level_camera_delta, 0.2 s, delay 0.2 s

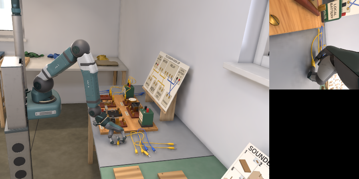R -36 753 1181, 23 79 -57, 94 -2 34, 5, tips 17 31 106, 18 60 108, 6 43 72. Base. Camera 755, 2 33 94, 100 -7 0

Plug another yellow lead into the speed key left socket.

R500500500500501500495t500505500i500495500m500500502 B500500500
